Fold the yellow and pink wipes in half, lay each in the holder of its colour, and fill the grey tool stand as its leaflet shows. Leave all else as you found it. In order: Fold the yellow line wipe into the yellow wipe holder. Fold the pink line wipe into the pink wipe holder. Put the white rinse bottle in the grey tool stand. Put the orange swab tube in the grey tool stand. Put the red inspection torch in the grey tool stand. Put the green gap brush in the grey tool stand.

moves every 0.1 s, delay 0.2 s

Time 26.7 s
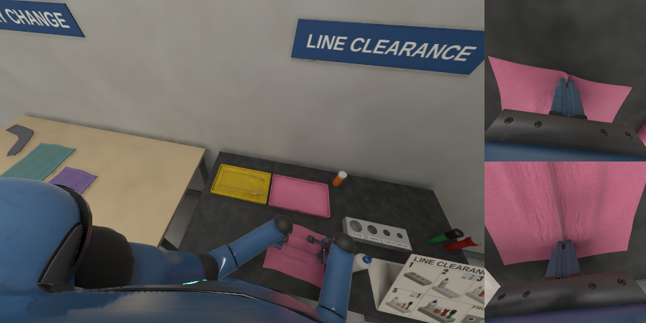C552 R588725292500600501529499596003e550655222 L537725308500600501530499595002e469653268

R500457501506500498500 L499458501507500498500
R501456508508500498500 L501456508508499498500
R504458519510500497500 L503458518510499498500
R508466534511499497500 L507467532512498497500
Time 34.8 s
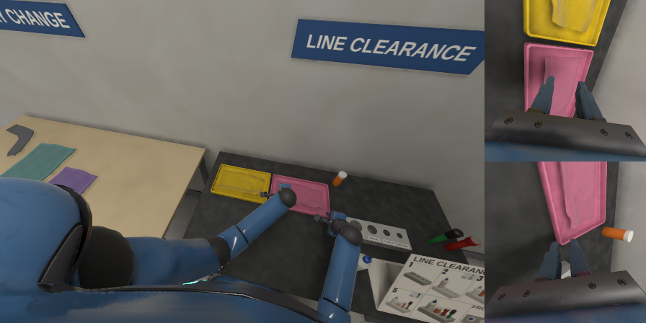C552 R602703326516582555518443580020e551655225 L549696364512585551519448583045e482645285

R509475453486501501532 L502456519485500504500
R510474453485502501500 L502456519484499504500
R514474454485502501500 L503456520484499504500
R521476458485501501500 L503458520485500504500
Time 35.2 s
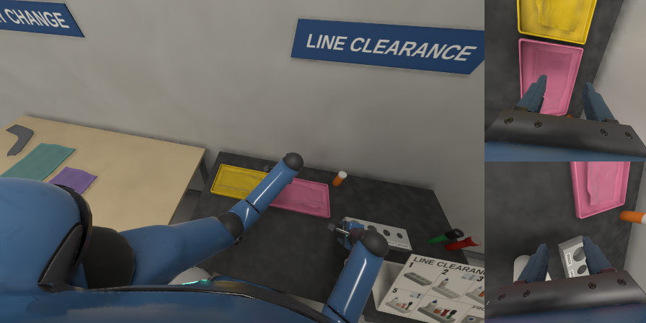C551 R606691305515592537520461590059e548655223 L550677373507596529522470593062e493632302

R527479464486500501500 L502459518486500503500
R528483473488500500500 L502465515488499503500
R523488483492500500500 L502474511492499502500
R515494492495500500500 L501485506495500501500
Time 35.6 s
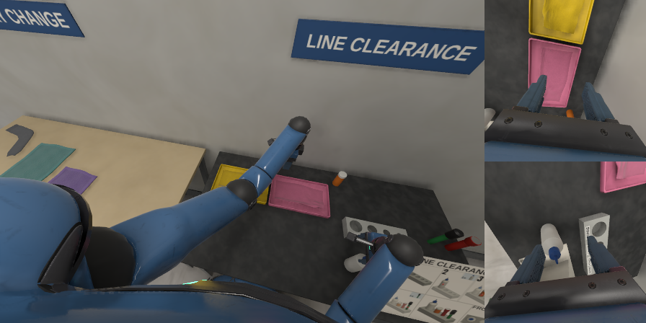C552 R616681288514598517522480596074e553655230 L551658381502600506522493597062e500610318

R507497497 L499494502
hold
hold
R500500500
